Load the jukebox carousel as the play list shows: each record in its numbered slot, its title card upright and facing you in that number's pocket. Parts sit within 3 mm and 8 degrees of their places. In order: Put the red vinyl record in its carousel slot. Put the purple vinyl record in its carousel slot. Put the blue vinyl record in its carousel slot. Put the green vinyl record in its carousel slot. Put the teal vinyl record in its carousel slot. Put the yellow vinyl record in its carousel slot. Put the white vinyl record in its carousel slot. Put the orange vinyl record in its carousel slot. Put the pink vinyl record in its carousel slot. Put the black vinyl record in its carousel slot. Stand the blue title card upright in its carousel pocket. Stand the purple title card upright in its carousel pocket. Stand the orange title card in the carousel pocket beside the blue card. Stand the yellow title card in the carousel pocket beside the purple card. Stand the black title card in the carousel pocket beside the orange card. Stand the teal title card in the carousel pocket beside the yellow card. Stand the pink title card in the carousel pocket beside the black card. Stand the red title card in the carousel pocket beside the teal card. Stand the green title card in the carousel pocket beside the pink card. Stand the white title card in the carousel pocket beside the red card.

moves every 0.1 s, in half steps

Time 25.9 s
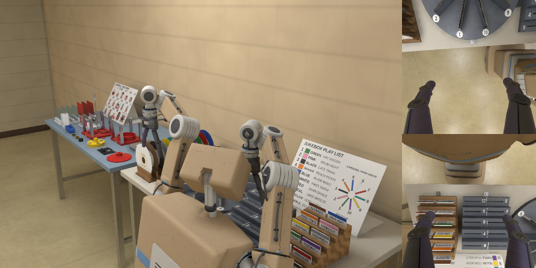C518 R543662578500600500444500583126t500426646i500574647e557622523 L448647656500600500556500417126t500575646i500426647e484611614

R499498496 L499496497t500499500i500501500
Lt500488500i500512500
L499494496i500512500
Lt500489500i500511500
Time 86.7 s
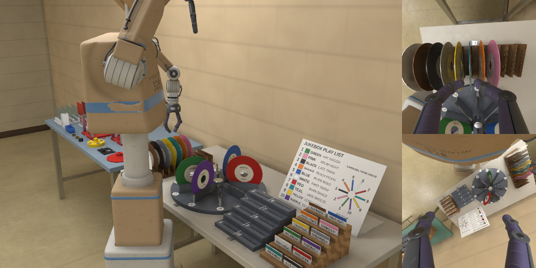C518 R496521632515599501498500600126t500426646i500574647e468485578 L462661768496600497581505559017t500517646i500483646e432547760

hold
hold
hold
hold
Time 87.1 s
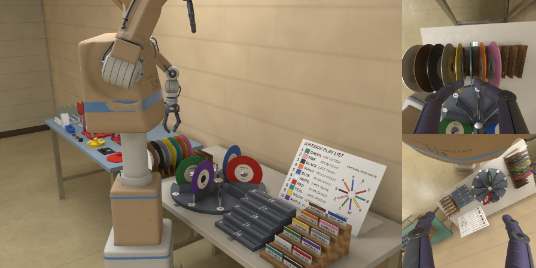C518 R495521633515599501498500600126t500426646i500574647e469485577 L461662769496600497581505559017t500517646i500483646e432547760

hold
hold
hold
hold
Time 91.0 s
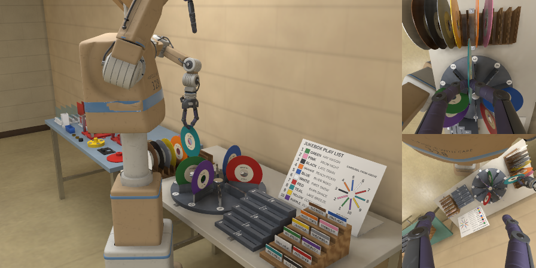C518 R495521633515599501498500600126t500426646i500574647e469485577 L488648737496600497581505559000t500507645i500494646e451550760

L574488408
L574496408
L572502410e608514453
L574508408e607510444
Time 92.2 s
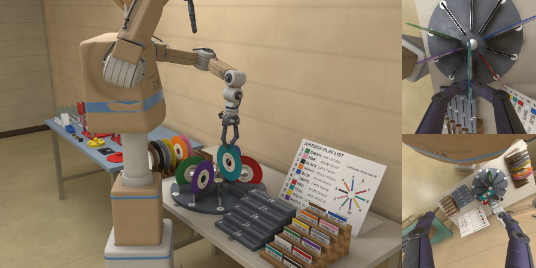C518 R495521632515599501498500600126t500426646i500574647e469485577 L534655681494600496581508559000t500507645i500494646e505561718

L536516449
L519508475
hold
hold
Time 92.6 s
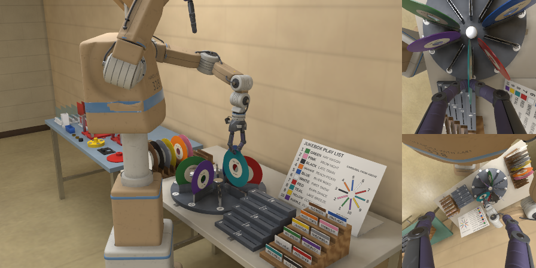C518 R495521632515599501498500600126t500426646i500574647e468485577 L539658675494600496581507559000t500507645i500494646e508563709

hold
L499504497501500498500
L499514497
L499520497503500499500
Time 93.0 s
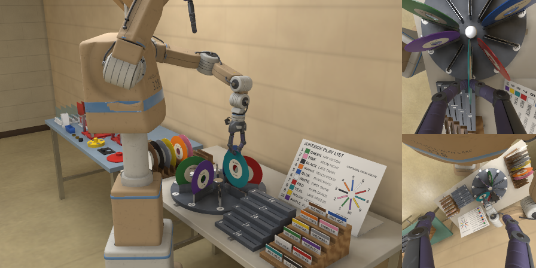C518 R495521632515599501498500600126t500426646i500574647e469485577 L539659675495600496581506559000t500507645i500494646e508564709

L496524499
L496528499501500498500
L496534499
L496536499
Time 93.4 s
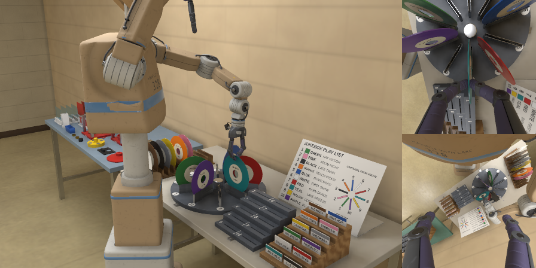C518 R495521632515599501498500600126t500426646i500574647e468485577 L539666675495600497581506559000t500507645i500494646e507568707

L499532497
L498520499
hold
hold
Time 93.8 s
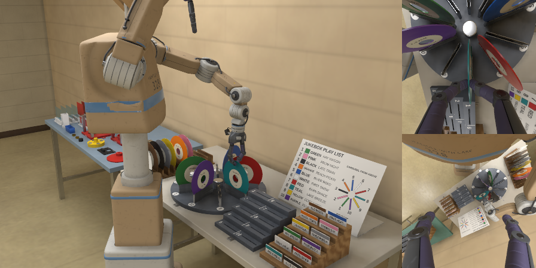C518 R495521632515599501498500600126t500426646i500574647e469485577 L539671675495600497581506559000t500507645i500494646e507571704

hold
hold
L497496497
L495496496
hold
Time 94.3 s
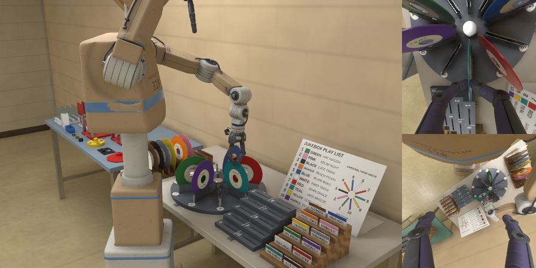C518 R495521632515599501498500600126t500426646i500574647e469485577 L539671675496600497581505559000t500507645i500494646e507571705

hold
L496496499
hold
Lt500489495i500517492
Lt500496499i500506498
L496498499t500501500i500499500
Lt500503500i500497500
L496496499t500505499i500495499
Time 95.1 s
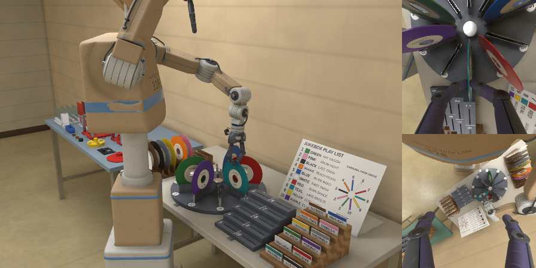C518 R495521632515599501498500600126t500426646i500574647e469485577 L539671675496600497581505559000t500509646i500492647e507571705

L496486499t500510500i500490500
L496472499t500507500
L489460509t500504501i500494501
L475452524i500498500
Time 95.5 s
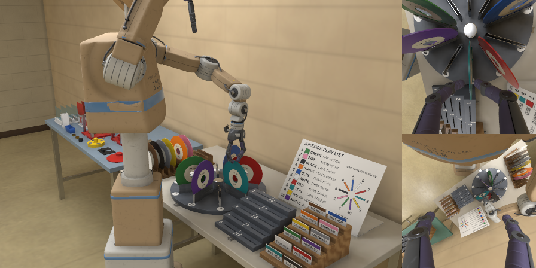C518 R495521632515599501498500600126t500426646i500574647e469485577 L538667675496600497581505559017t500517646i500483647e507569708

L453458546
L434464567e466472590
L425470576
L421474580
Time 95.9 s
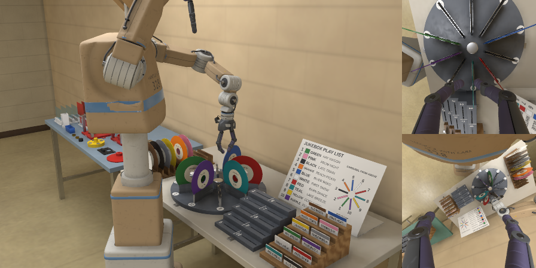C518 R495521633515599501498500600126t500426646i500574647e469485577 L527659688497600497581505559018t500518646i500483646e500563726

L424480578
L425482576
L423486576
L420492577
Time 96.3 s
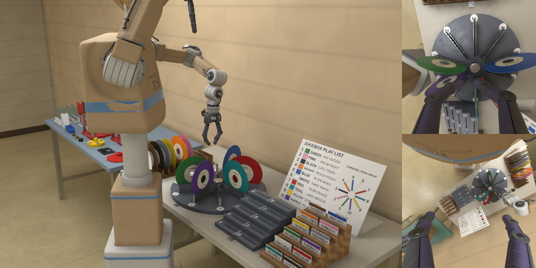C518 R495521632515599501498500600126t500426646i500574647e469485577 L511656705496600497581505559018t500518646i500483646e485560744

L421502575
L420510577
L419514573
L418514572
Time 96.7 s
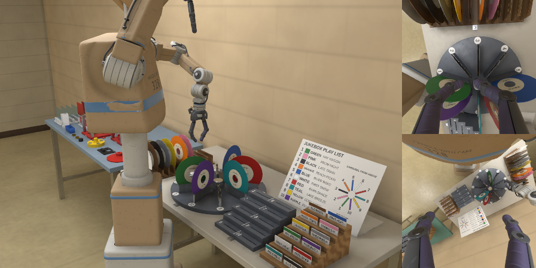C518 R495521633515599501498500600126t500426646i500574647e469485577 L495658721496600497581505559018t500518646i500483646e467557755

L420512571
L417508574
L416506576
L419506574
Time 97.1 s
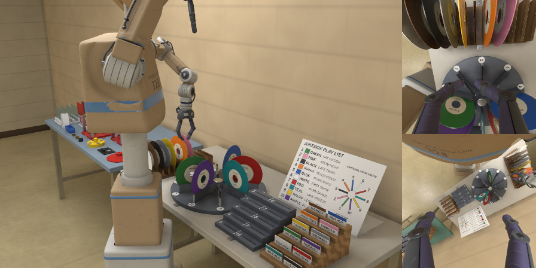C518 R495521633515599501498500600126t500426646i500574647e469485577 L478661737496600496581506559018t500518646i500483646e448553760

L420508577503500499500
L425510576
L427514575
L428516571e465486499
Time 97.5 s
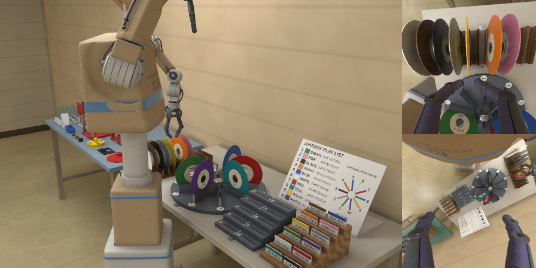C518 R495521633515599501498500600126t500426646i500574647e469485577 L463664753496600497581505559018t500518646i500483646e436547760

L440514560e475496498
Re501502504 L459512541
L479506520
L492500506
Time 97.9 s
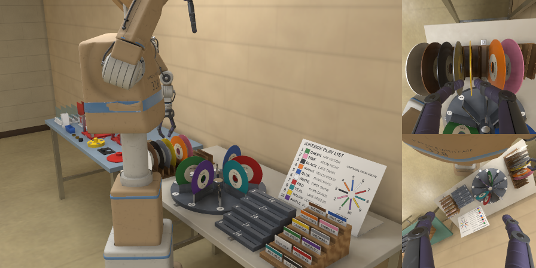C518 R495521633515599501498500600126t500426646i500574647e469485577 L454667763496600497581505559018t500518646i500483646e433546760

hold
hold
hold
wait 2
L499498496
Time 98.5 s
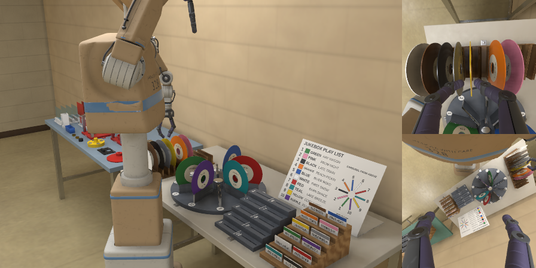C518 R495521633515599501498500600126t500426646i500574647e469485577 L454667763496600497581505559018t500518646i500483646e433546760

hold
hold
hold
L501512498t500495500i500505500
L503528499
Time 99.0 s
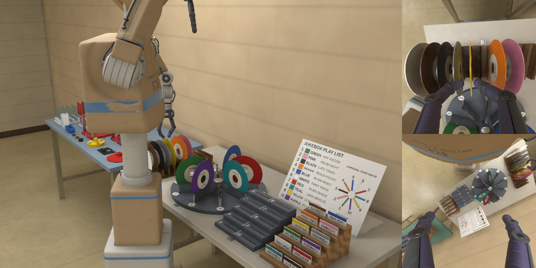C518 R495521632515599501498500600126t500426646i500574647e469485577 L454668763496600497581505559016t500516646i500484646e434547760

L500532500t500495500
L498524499500500500500t500495500i500505500
Lt500495500i500505500
Lt500495500i500505500
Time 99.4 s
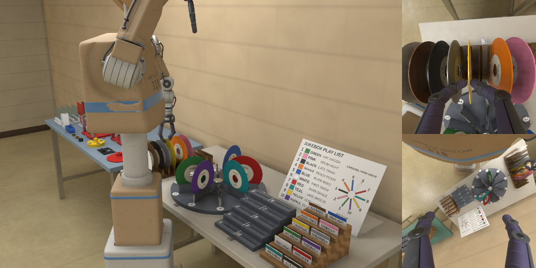C518 R495521633515599501498500600126t500426646i500574647e469485577 L455674763496600497581505559003t500510646i500490647e439550760

L497496497t500495500i500505500
Lt500499500i500501500
Lt500494497i500510496
Lt500489493i500518490
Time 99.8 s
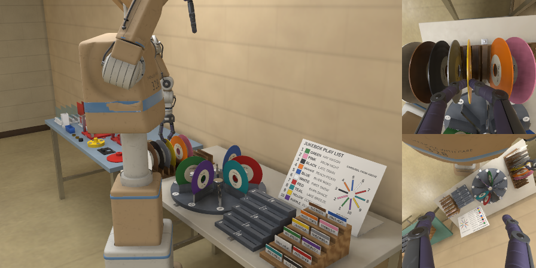C518 R495521632515599501498500600126t500426646i500574647e469485577 L454674763496600497581505559000t500507646i500492647e439550760

Lt500485491i500523486
Li500522487
L499494497t500485492i500522488
L499486497t500485493
L499472497
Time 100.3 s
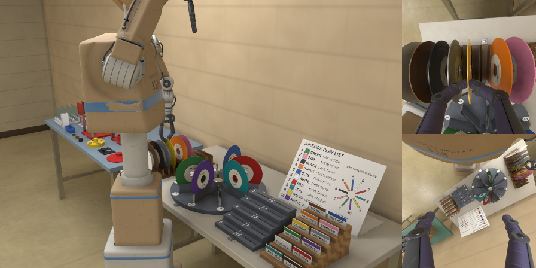C518 R495521633515599501498500600126t500426646i500574647e469485577 L454673763496600497581505559000t500506645i500493646e438550760

L499450497
L501434496
L518430483
L539436464498502499500
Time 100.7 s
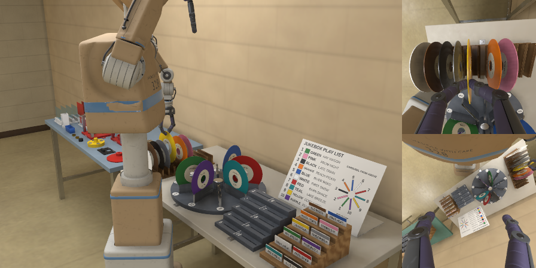C518 R495521633515599501498500600126t500426646i500574647e469485577 L456662762496600497581505559000t500506645i500493646e430543760

L559442450499504502500
L572450439499504502500
L579458433499506502500
L580464429500506500500
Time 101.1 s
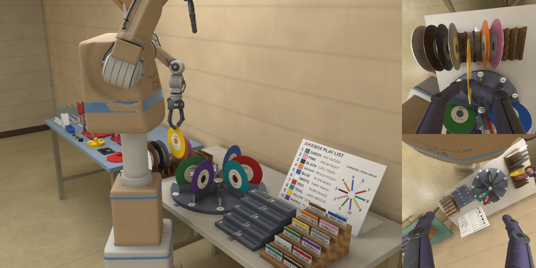C518 R495521632515599501498500600126t500426646i500574647e469485577 L470651751496600497583505556000t500506645i500493646e434544760

L576468428500506500500
L576472428500506500500
L577478426499508502500
L576486422499510502500e599528486
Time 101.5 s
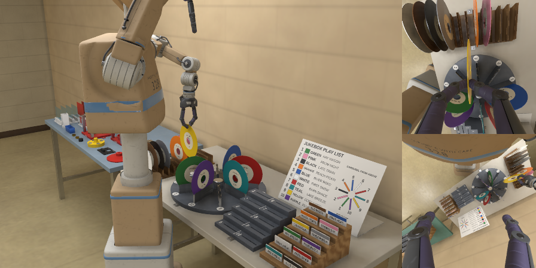C518 R495521633515599501498500600126t500426646i500574647e469485577 L486646736496600498585505552000t500506645i500493646e449551760

L576494422500510500500
L575498424500512500500
L573508419500512500500
L571512418500514500500e603514449
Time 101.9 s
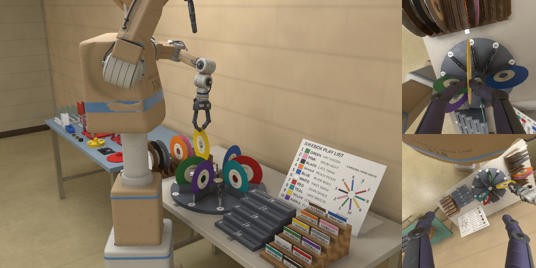C518 R495521632515599501498500600126t500426646i500574647e469485577 L502647720495600498589506545000t500506645i500493646e470556753

L570512415500516500500e601504441
L565510416500516500500e593498436
L556508407498520499500e584504431
L544506403499524497500e577498424
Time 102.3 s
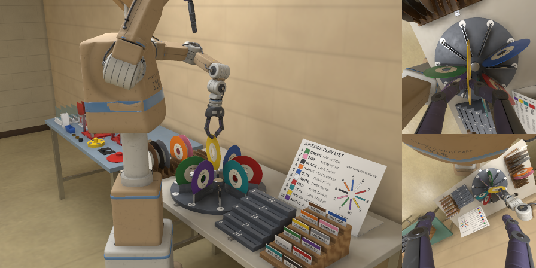C518 R495521632515599501498500600126t500426646i500574647e468485577 L516650703494600498594507533000t500506645i500493646e490557740

L532508397501526498500e571502418
L520512395501528498500e561510415
L508522393500530500500
L499526399500530500500
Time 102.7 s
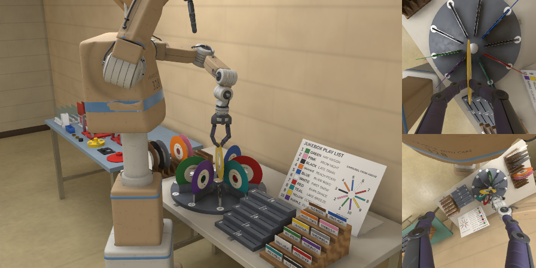C518 R495521632515599501498500600126t500426646i500574647e468484577 L521653681494600500599506514000t500506645i500493646e503558722

L493524420498526499500
L490518442498518499500
L493508470501510498500
hold
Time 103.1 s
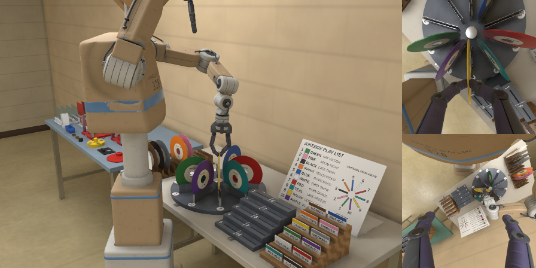C518 R495521632515599501498500600126t500426646i500574647e468484577 L520658669494600500600506500000t500506645i500493646e507562711

L497496497498500499500
hold
hold
L499506497
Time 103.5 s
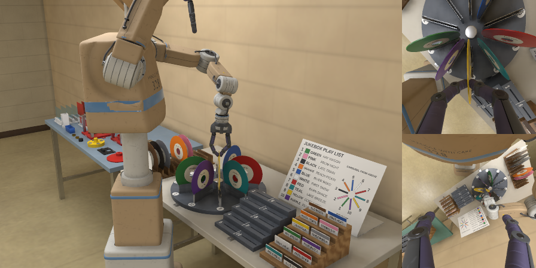C518 R495521633515599501498500600126t500426646i500574647e468484577 L520658669494600499600506500000t500506645i500493646e507562712

L501514498501500498500
L501520498
L501522498
L499528497
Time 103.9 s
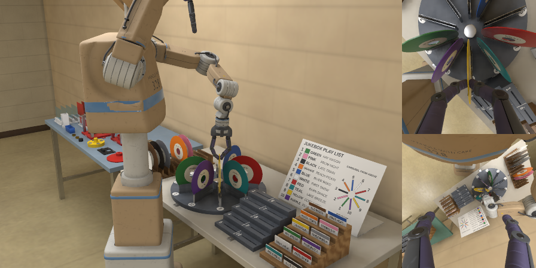C518 R495521632515599501498500600126t500426646i500574647e468484577 L521662669494600500600506500000t500506645i500493646e507565711

L496534499
L496536499
L496534499
L499518497
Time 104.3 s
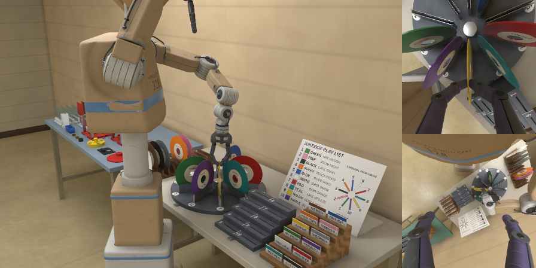C518 R495521632515599501498500600126t500426646i500574647e468484577 L521670669494600500600506500000t500506645i500493646e506570709

hold
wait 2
L498498499t500492497i500512495
Lt500499500i500501500
Lt500502500i500498500
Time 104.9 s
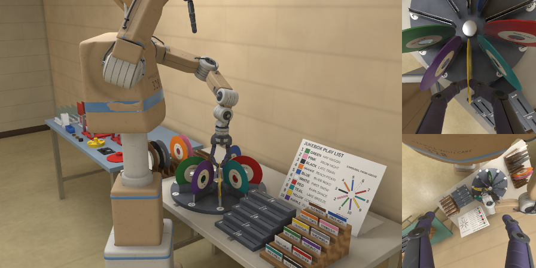C518 R495521632515599501498500600126t500426646i500574647e468484577 L521671669495600500600505500000t500507646i500492647e506570708

Lt500504500i500496500
L497486497t500510499i500492499
L496470499t500510500i500491500
L492450506t500506500i500494500
